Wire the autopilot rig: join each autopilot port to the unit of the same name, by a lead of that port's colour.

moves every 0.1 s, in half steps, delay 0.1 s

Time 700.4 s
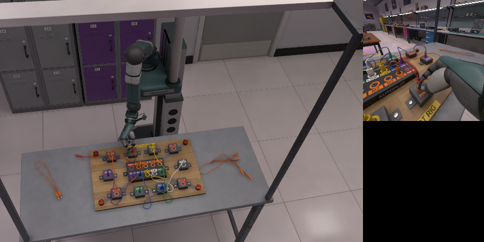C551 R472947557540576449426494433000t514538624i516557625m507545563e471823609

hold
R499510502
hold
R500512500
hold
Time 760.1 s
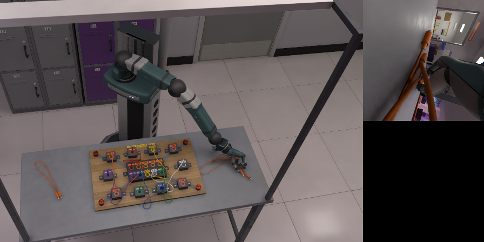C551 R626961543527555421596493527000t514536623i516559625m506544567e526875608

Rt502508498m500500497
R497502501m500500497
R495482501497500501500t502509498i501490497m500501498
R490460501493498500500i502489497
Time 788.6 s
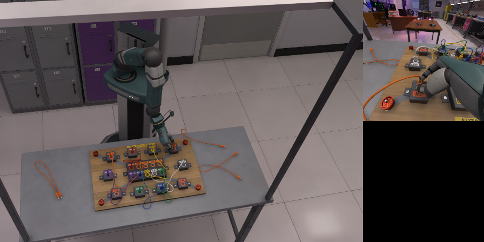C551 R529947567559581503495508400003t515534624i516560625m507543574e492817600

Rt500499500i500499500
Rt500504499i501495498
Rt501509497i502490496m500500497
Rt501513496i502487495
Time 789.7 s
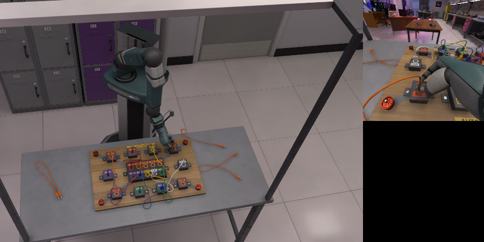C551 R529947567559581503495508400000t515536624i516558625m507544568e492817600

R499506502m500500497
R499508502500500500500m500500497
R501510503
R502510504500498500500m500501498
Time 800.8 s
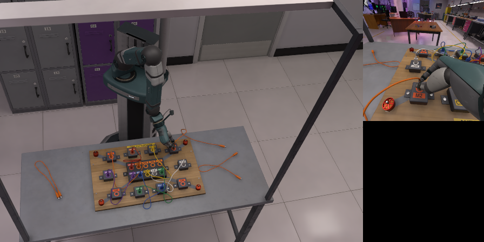C551 R529945567559581503496506400000t517539624i516554626m506545563e491815601

R501524503
R502524501
R502524504
R503524506
R500524507
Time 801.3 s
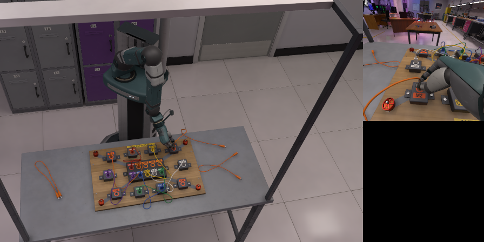C551 R529945567559580502496506400000t518539624i517554626m506545563e492816601

R498524508
R496524507
R495524504
R498524503
R501524505
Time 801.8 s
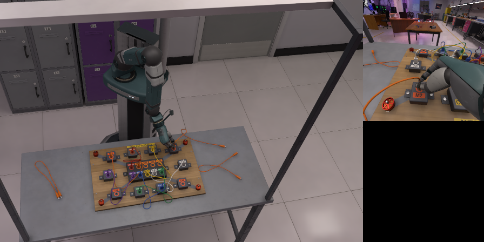C551 R529946567559580502496506400000t518539624i517554626m506545563e492816601

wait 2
R501526505
R501528505
R500530504
R501530503
R501530505
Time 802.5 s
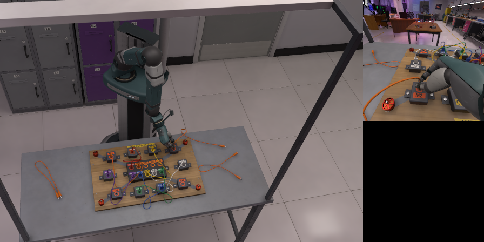C551 R529946567560580502496506400000t519539624i517554626m506545563e492816601

R502530508
R499530509
R497530510
R496530507
hold
R499530506
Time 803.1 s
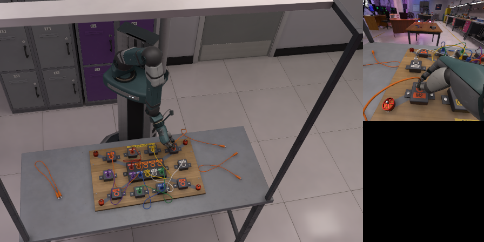C551 R529946567560580502496505400000t519539624i517554626m506545563e492816600

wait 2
R501522505504498505500t500527487i505472486
R501514505t501532484i506468482
R501508505t500523489i504477488m500500502
R500502504t498504497i500495497m500499507
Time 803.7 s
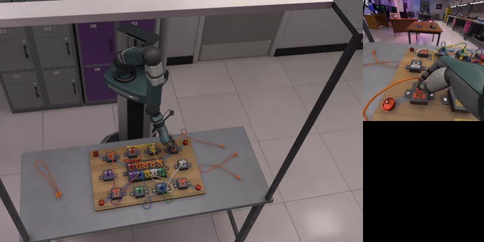C551 R529945567559581503496506400000t518540624i517554626m506545563e492816601

R498502503t498491500i499508499m500499506
Rt498489501i499510500m500499508
R499502502t498489501i499510500
Rt499494501i499509501
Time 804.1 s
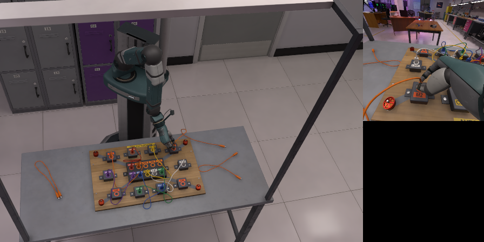C551 R529945567558581504496507400002t516534624i516559625m506543570e491815602

Rt500499500i499503500m500500502
Ri500499500
R498498499
R488488497500502500500
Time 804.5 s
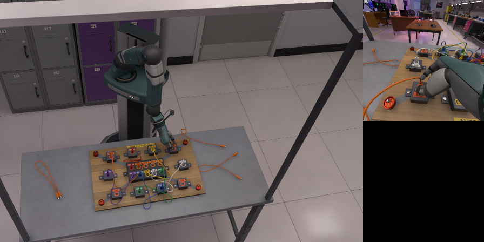C551 R529945567558581504496507400010t515529624i515566625m507543574e491815602

R477472496500506500500
R485452486
R500436472498504499500
R514430464498506496500
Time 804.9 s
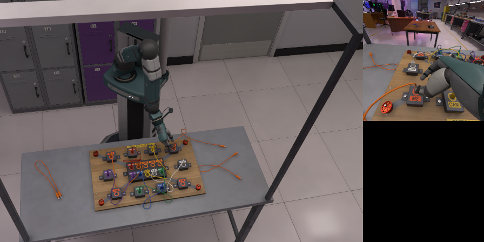C551 R526938565558581502493507400010t515529624i515565625m507543574e487810605

R518434464498506492500t500496500i500504500
R517450471496506491500
R512468479496504491500t500496500
R508484491497504494500
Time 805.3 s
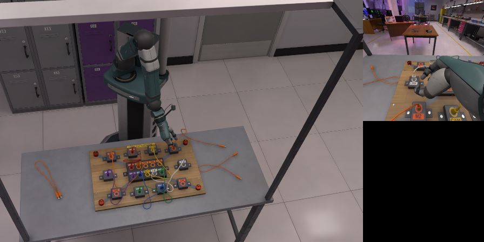C551 R530925558562578498490505401014t515526624i515568625m507543574e481802612

hold
R500500500
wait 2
B499500495
B498500485
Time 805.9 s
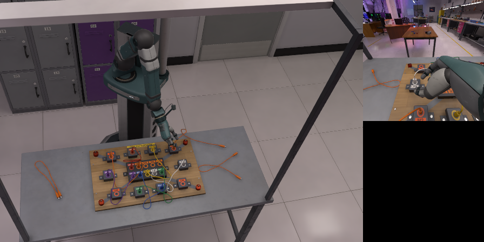C551 R531924557564577496489505401016t515525624i515569625m507543574e480802613

B497500473
R497500501 B497500462
B496500452
R498500499 B494500443
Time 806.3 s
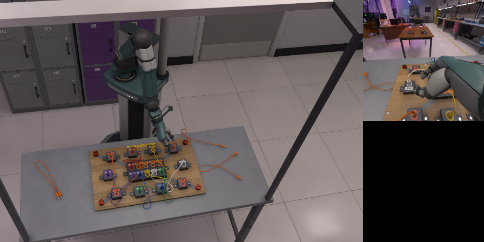C551 R524924554564577492482505402016t515525624i515569625m507543574e477802612

B493500436
B493500429
B492501424
B492501420
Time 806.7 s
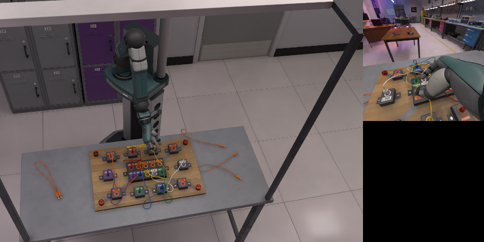C551 R504924546561577481464505407016t515525624i515569625m507543574e469802612

R499500502 B492501418
B492501417
B491501419
B492501421
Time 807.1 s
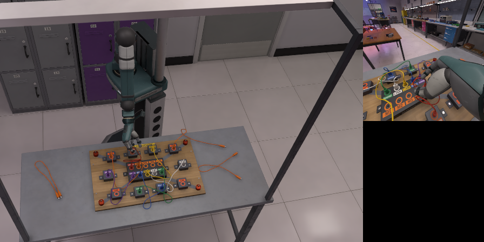C551 R476924542555577467443505418016t515525624i515569625m507543574e458802614

B492501425
B493501431
B494500438
B495500447
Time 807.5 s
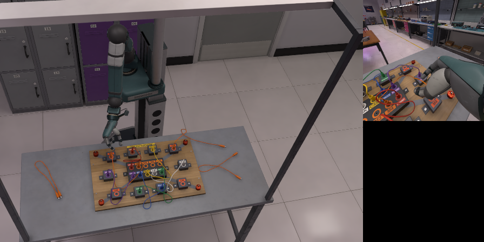C551 R451924544546577455427505432016t515525624i515569625m507543574e449802619

B495500455
R500500500 B496500465
B498500475
R501500498 B499500487
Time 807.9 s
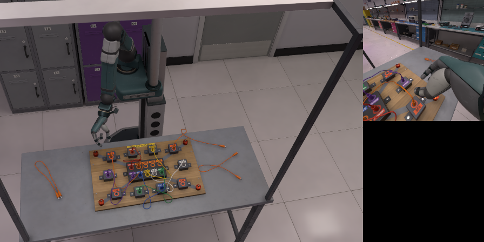C551 R436924548540577450418505443016t515525624i515569625m507543574e444802622

R501500498 B497500496
B488500500
B475500501
B462500501
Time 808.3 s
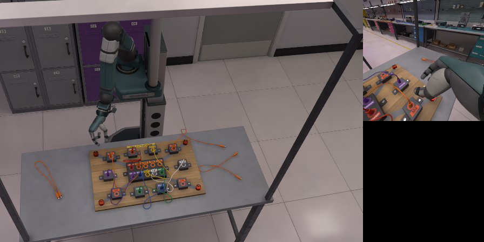C551 R434924549539577449417505445016t515525624i515569625m507543574e444802623

B451500501
B443500501
B437500501
B435500500
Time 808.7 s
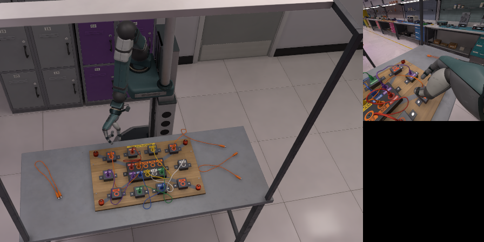C551 R453924554539577449417505445016t515525624i515569625m507543574e463802628

B435500500
R500500500500500500500 B439500500
B446500500
B455500500
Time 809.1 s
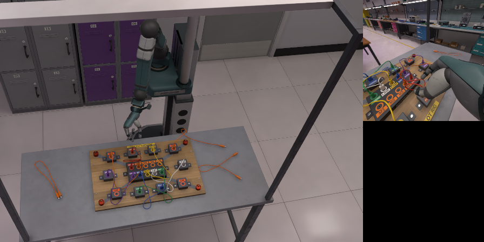C551 R480924560539577449417505445016t515525624i515569625m507543574e489802634

B466500500
B478500500
B491500502
B496500509
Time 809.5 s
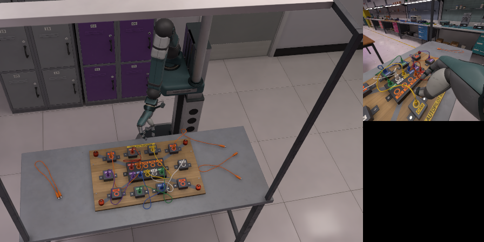C551 R495924563539577449417505445016t515525624i515569625m507543574e504802637

B495500523
B489500539
B485499554
R503500502 B481499565
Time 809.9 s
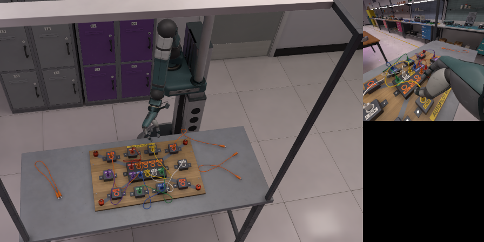C551 R505924562542577451420505440016t515525624i515569625m507543574e510802637

R502500501 B480499571
B479499573
B480499573
B481499569
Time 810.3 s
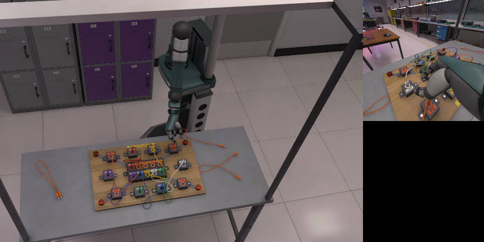C551 R538924562551577461434505425016t515525624i515569625m507543574e528802636

B483499561
B486499549
B490499535
B494500519
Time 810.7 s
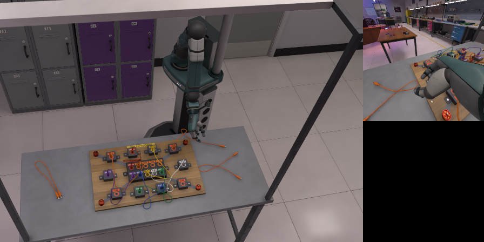C551 R568924568557577470449505414016t515525624i515569625m507543574e544802639

R496500500
hold
hold
hold
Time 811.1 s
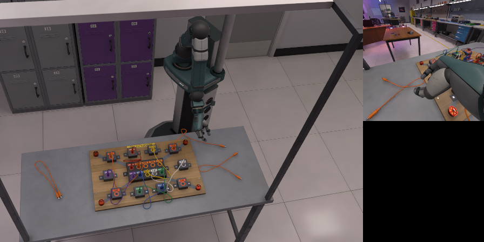C551 R572924569558577472451505413016t515525624i515569625m507543574e547802640

hold
R510506503498500496500
R523516509492498493500
R543530518487496486500
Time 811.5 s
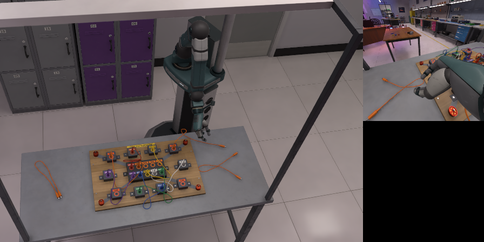C551 R573925570559576472451505413016t515525624i515569625m507543574e548802639

R559542525483496481500
R569550533482494476500
R568552542483492474500
R565552552484492472500
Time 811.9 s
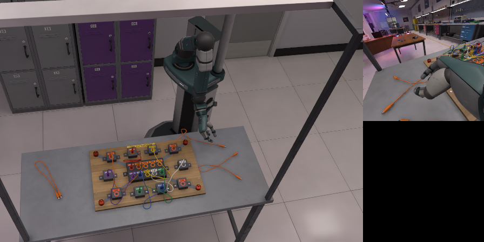C551 R584932574568565466455501411016t515525624i515569625m507543574e556813628

R551542551486492476500
R528524531492496486500
R510506511497498494500
hold
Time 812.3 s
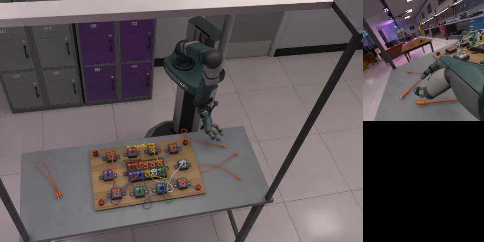C551 R595940583579550465459500409016t515525624i515569625m507543574e567829619

hold
hold
hold
R503508499499500497500
R509518496497500494500
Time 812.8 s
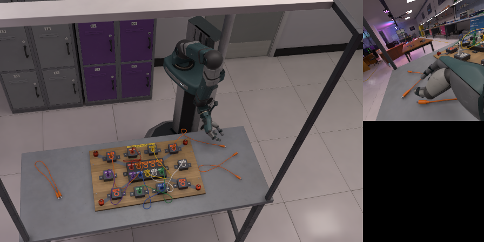C551 R595940583580549465459500409016t515525624i515569625m507543574e568829619

R516534493494500490500
R520546493494500487500
R518554501495500488500
R512552507497498494500
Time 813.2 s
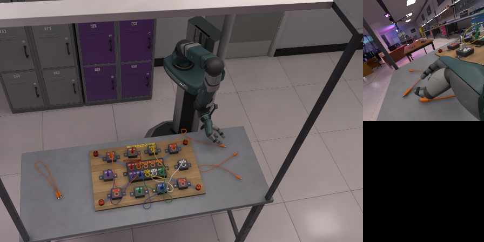C551 R598946582583543463459500409016t515525624i515569625m507543574e571840615

R507540509
R503526506
R501512505501500498500
hold
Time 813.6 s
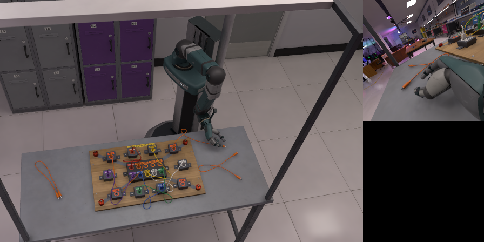C551 R600955583584540464461500408016t515525624i515569625m507543574e575851613

R500500500500500500500
hold
R500502500t500501500
R500514500t500505499i500497499m500500499
R501526498t500505500i500496500m500501500
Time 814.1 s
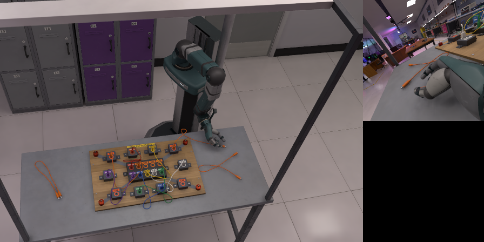C551 R600956584585539464461500408016t515525624i515569625m507543574e575851613

R501528498
R500524500t500503501m500500501
R499514502i500496500
R499508502t500502499i500497499m499500500
